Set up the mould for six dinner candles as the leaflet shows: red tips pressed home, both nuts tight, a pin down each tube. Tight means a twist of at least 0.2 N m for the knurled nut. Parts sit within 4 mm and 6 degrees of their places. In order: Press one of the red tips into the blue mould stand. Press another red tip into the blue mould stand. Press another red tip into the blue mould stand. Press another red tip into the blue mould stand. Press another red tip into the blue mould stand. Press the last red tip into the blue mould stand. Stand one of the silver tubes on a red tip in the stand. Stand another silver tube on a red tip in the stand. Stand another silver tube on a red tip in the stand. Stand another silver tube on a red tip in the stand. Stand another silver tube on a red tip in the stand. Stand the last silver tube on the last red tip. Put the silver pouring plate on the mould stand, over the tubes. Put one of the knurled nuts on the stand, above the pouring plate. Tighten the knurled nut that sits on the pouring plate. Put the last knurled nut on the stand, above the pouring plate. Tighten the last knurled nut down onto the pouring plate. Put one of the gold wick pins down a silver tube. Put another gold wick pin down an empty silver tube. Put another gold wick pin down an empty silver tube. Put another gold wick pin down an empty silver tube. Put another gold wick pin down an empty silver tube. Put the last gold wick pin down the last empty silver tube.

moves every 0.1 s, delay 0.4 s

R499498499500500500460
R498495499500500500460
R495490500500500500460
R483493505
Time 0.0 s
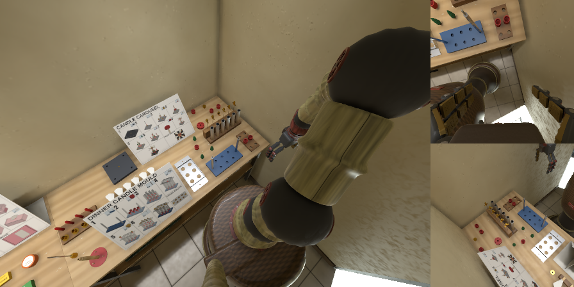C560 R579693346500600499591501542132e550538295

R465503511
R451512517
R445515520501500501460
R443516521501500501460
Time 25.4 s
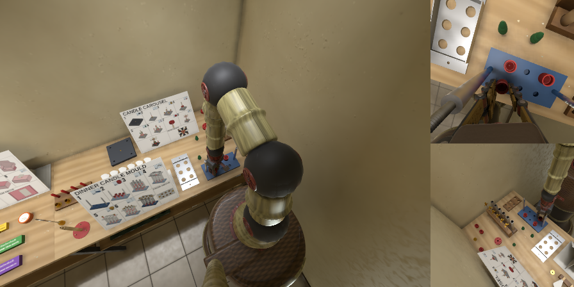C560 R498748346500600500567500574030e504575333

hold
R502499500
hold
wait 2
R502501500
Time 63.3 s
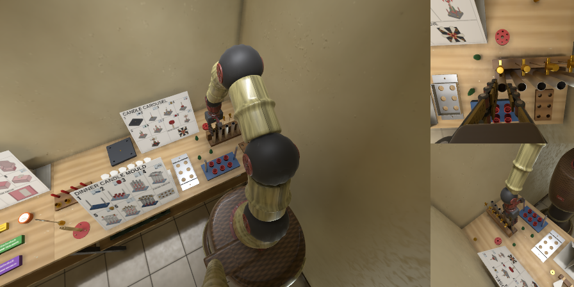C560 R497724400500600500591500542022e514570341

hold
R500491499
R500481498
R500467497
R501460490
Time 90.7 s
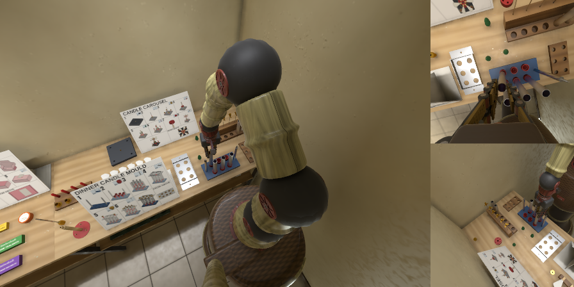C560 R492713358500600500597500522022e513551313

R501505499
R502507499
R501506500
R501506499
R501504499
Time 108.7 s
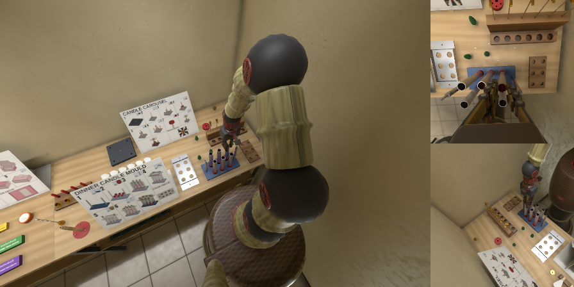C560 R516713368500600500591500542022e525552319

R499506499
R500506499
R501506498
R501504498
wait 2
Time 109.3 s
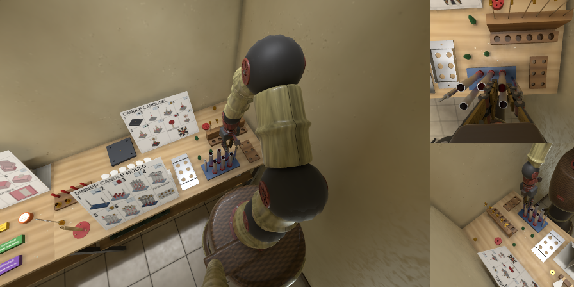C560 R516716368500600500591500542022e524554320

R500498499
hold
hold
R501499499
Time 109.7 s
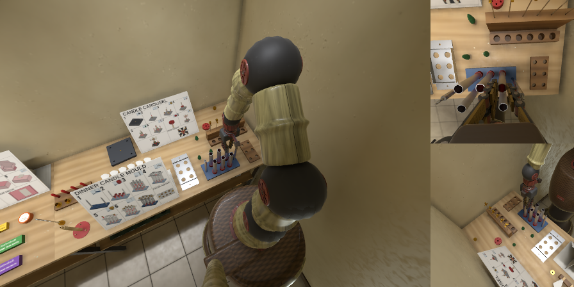C560 R516717368500600501591500542022e524555321

R501499499500500500514
R501499499500500500511
hold
hold
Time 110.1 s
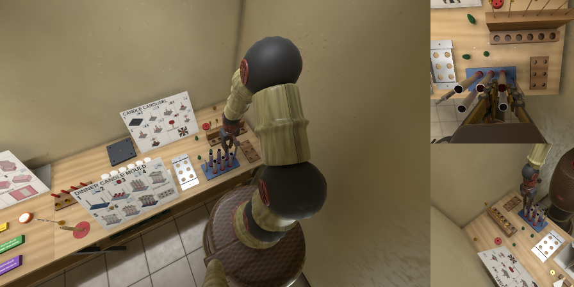C560 R516717368500600500591500542022e524555321

hold
R500498499
hold
R500493499
R500487498500500500540
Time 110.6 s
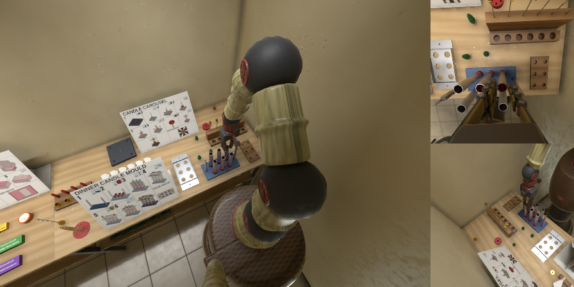C560 R516717368500600500591500542032e524555321

R494478496500500500540
R484471494500500500540
R467475490500500500540
R450486484500500500540
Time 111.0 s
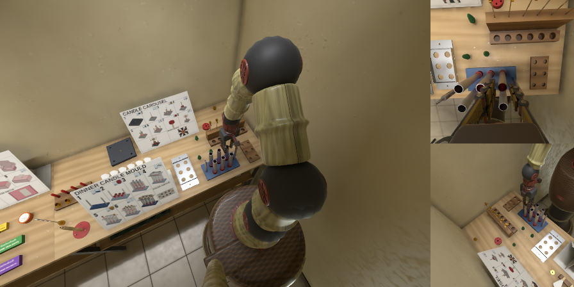C560 R516716368500600500591500542033e524554320

R439495481499500500540
R436499481499500501540
R437504481499500501540
R439509480500500502540
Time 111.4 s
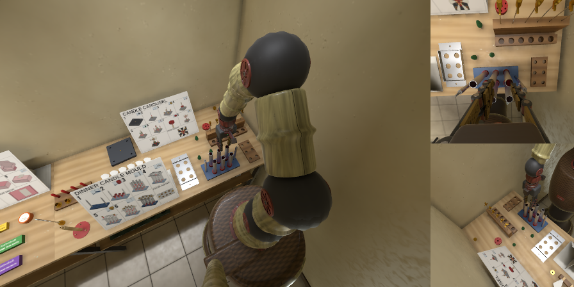C560 R506706365500600501591499542050e519548312

R441516480500500502540
R443521480499500502536
R448530483
R456541486
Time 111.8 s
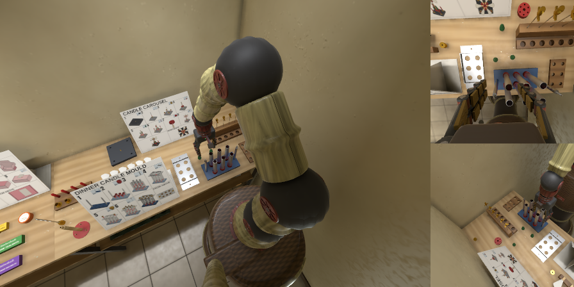C560 R483706359502600500591498542081e510549310

R470552490
R485559494
R496560497
R500556499
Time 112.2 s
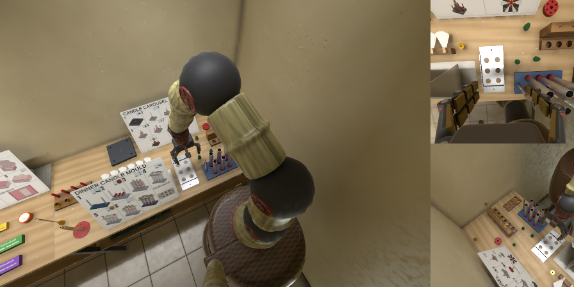C560 R457718351501600500591499542121e490560313

R502543499
R502528499
R502514499
hold
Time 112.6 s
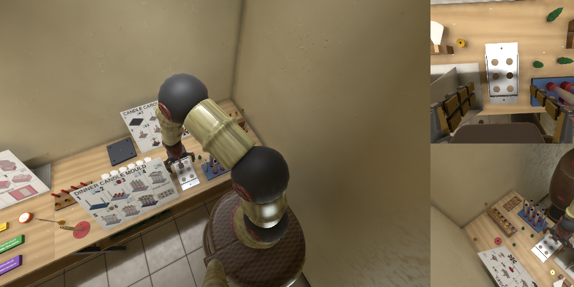C560 R451739349501600499591499542126e481574320

hold
hold
R501499500
hold
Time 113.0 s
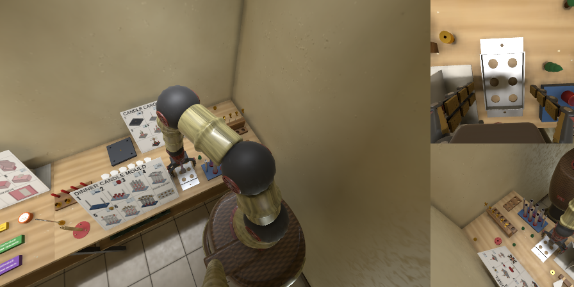C560 R451753349500600499591500542126e476585324

R501499501
hold
R502498500
hold
hold
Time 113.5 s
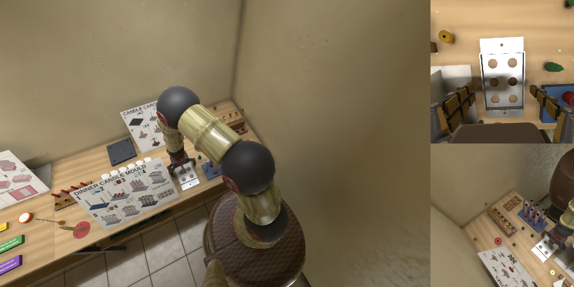C560 R451753349500600500591500542126e476585325

R502505501
R502512502500500500494
R502516502
R501514500500500500469
R501508499
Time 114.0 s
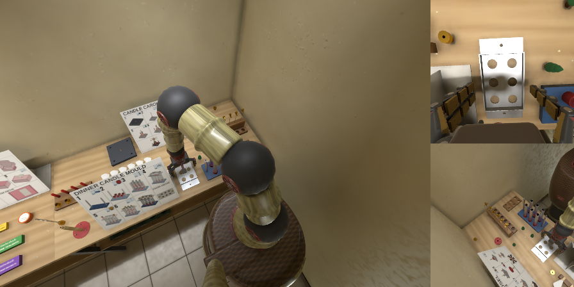C560 R451753349500600500591500542126e476585325

R502503499
hold
hold
hold
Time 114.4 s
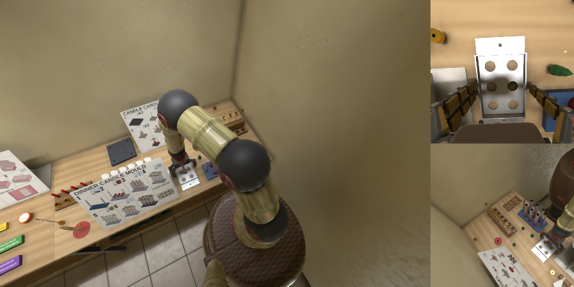C560 R451760350500600499591500542120e474591327

hold
hold
R501491499
R501480499
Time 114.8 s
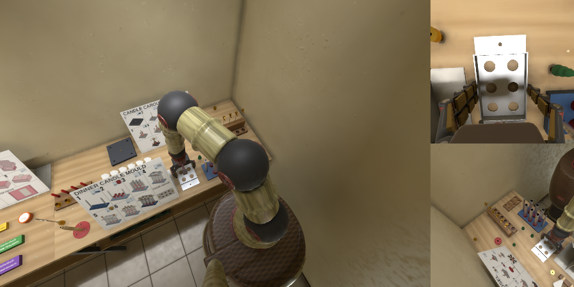C560 R451760350500600500591500542110e474592327

R500462500
R501446500
R501435500
R501432499
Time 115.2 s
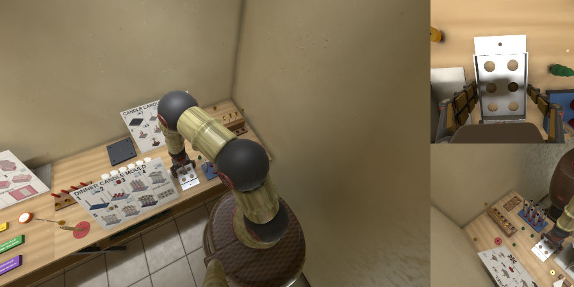C560 R451760350500600500591500542109e474591327

R501432500
R502432501
R508434502500497499500
R518437502500492499500
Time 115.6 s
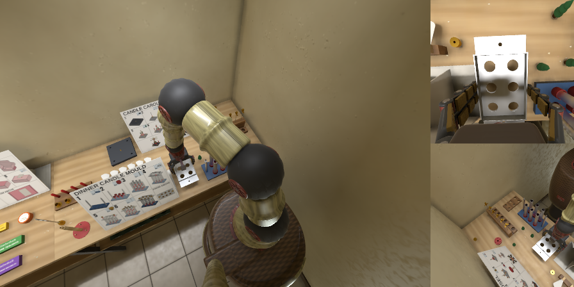C560 R451740350499600500591500542109e481574320

R531449504500478500500
R543464506500465500500
R551479507500458499500
R555488508500457498500
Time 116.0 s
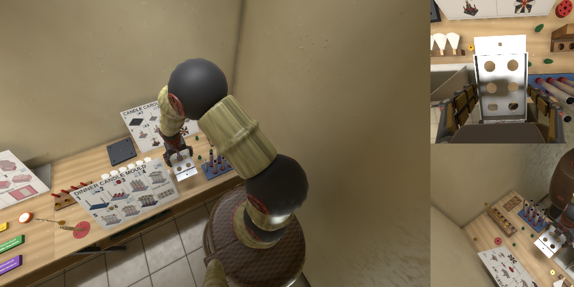C560 R453710350500600501589500545109e497552306

R556496507500457498500
R556502507501458498500
R556508506501458499500
R555511507501458499500
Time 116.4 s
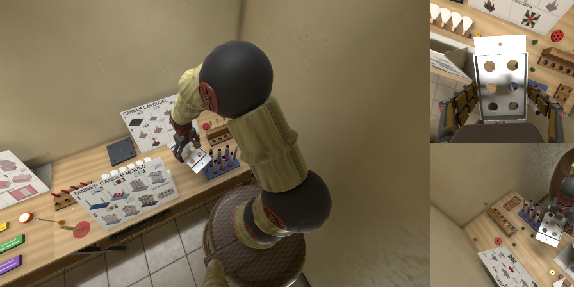C560 R468697353498600500562501579109e507545302

R550513506501461498500
R541513505501468498500
R526515502501481499500
R511515501
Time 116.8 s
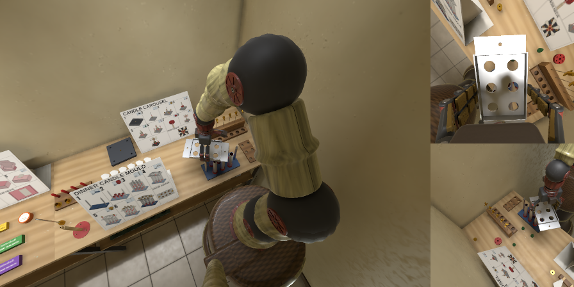C560 R490698355499600500503500600109e517543302

R503513500
R500509499500500499500
R501504499
hold
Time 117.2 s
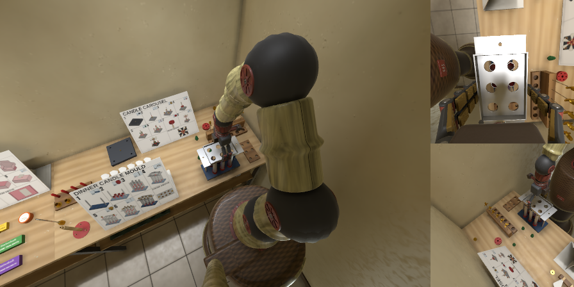C560 R506706357499600500458500591109e522547308

hold
hold
hold
hold
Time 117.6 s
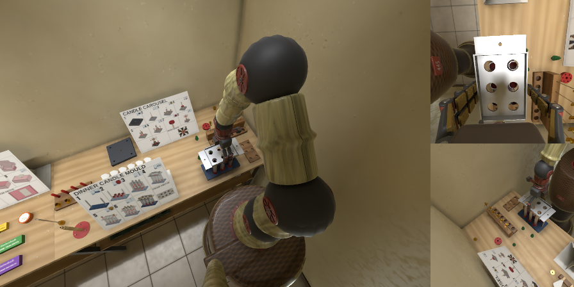C560 R507710357500600500458500591109e521548310

R500498501
R501499502
R502500503
R502501502
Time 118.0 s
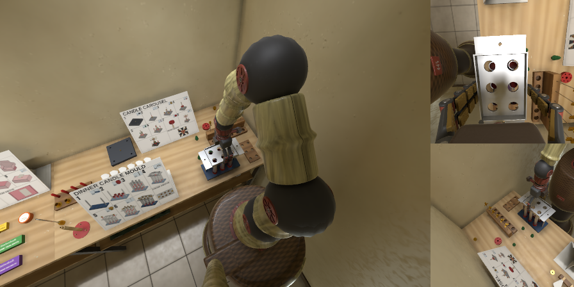C560 R507710357500600500458500591109e521548310

R501502501
R501503499
R501504499
R501504499
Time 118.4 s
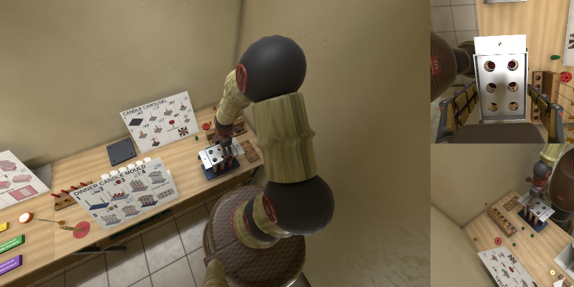C560 R507711358500600500458500591109e521549311

R501504499
R501503499
R501503499
R500503499
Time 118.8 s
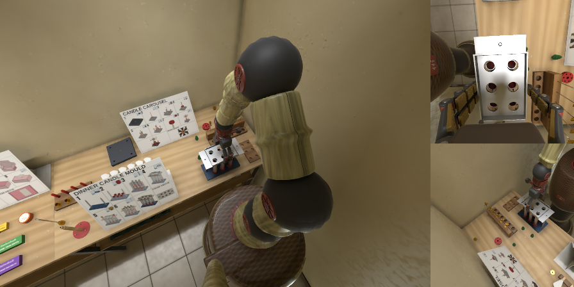C560 R507713358500600500458500591109e521550313

R500502499
R501501500
R501500500
hold
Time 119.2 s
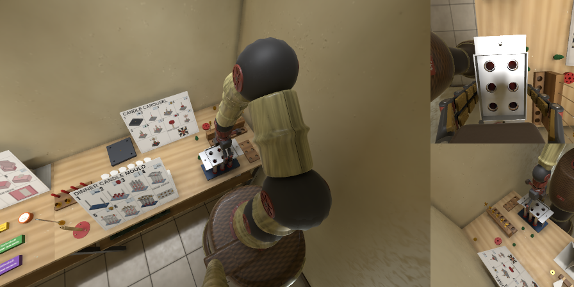C560 R507716358500600500458500591109e520552315

hold
hold
R501500499500500500514
R501499499500500500513
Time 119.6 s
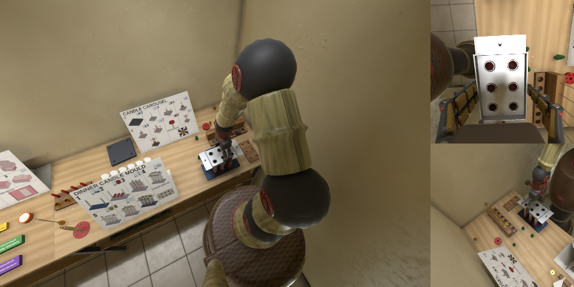C560 R507717358500600500458500591109e520553316

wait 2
R501499499
hold
R501497499
R501491499
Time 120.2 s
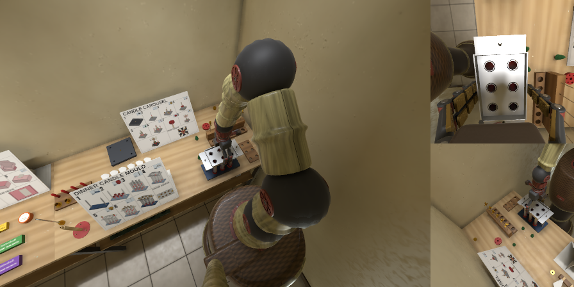C560 R507717358500600500458500591115e520553316

R501481500
R501465500
R499452500500500500460
R492446504500500500460
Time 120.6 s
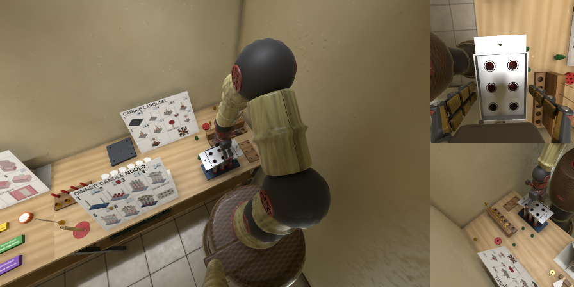C560 R507716358500600500458500591122e520553316

R483451511500499500460
R468476523499497500500
R456504532499495500500
R450523536499495500500
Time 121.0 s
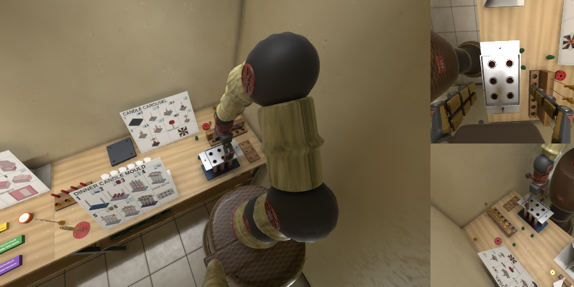C560 R506698359500600501458499591122e523543302

R451527534500495501460
R452527529501495501460
R451527524502495502460
R449529518501495502460
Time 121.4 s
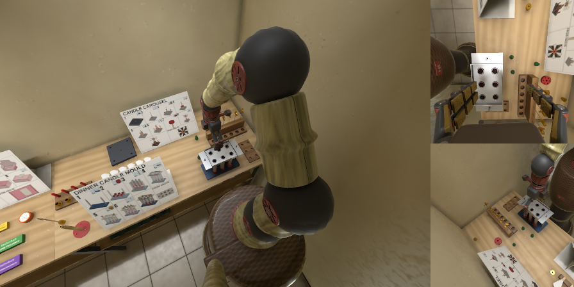C560 R489696372501600499453501588108e515546311

R446530513501495501460
R444531505501495501500
R444532497501495502500
R446531487501495502500
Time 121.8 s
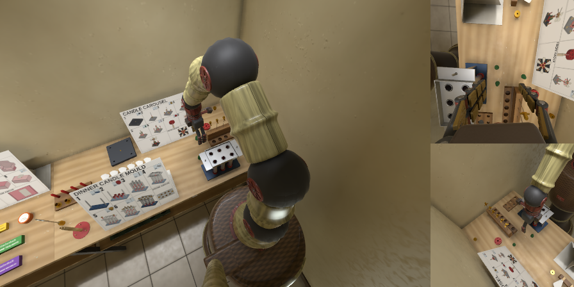C560 R472707382501600499448501585078e505555321

R448529480501495502500
R449528473501495501500
R450528470500495501500
R450528468500495502500
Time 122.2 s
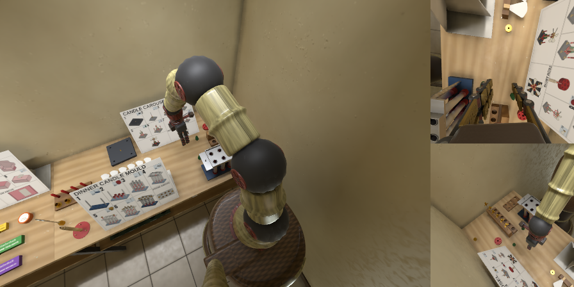C560 R449720383501600499442501581043e490569328

R452528469500496502500
R458528473500496501500
R467528478500497501500
R482525487
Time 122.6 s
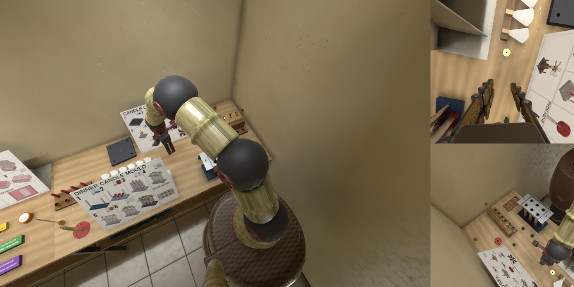C560 R427732373501600500436501577042e475580327

R495519495500499502500
R502510499
hold
hold
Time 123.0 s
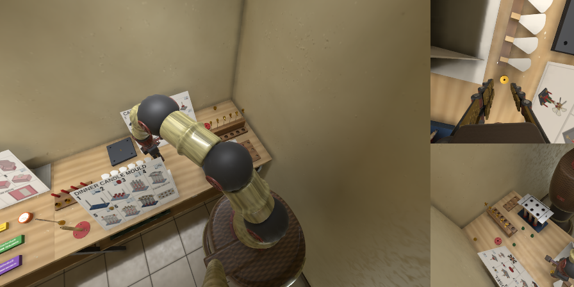C560 R411745363501600500432501574042e463591323

hold
hold
hold
hold
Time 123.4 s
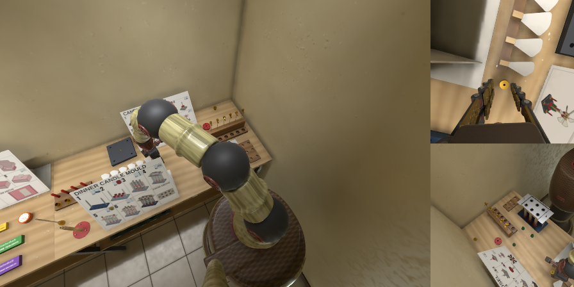C560 R410749363500600500432500573042e461595324

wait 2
R502502503
R502506506500500500493
R502511505
R501512502500500500475
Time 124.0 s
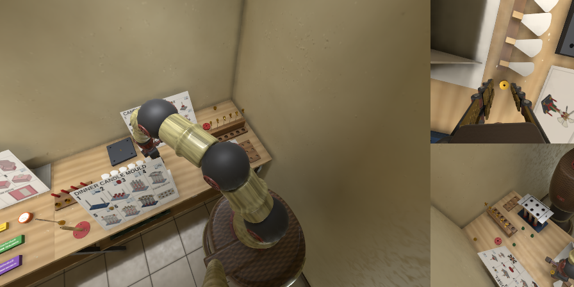C560 R410749363500600500432500573042e461595324

R501508499
hold
R501498499
hold
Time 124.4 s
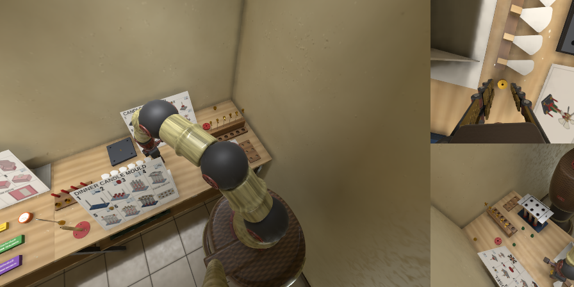C560 R410753365500600500432500573042e460600326

hold
hold
hold
R502491499
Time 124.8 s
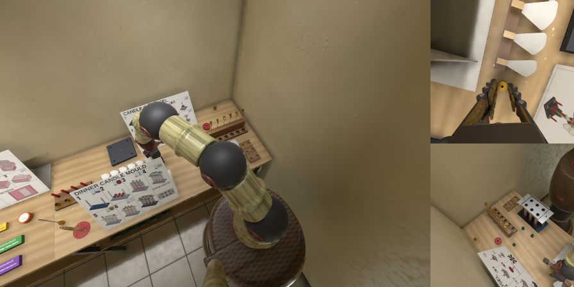C560 R410754365500600500432500573026e460600326

R502481499
R501464500
R502451500
R506441501
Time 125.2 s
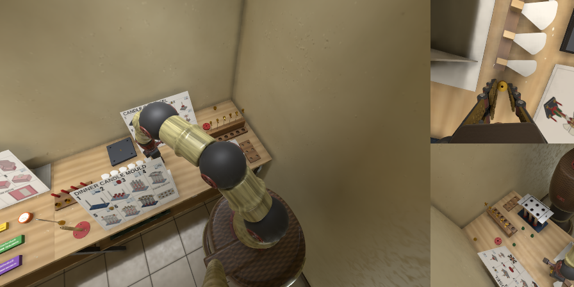C560 R410754365500600500432500573025e460600326

R514439502500499499500
R527443506500492499500
R539450510499483499500
R547457513499479499500
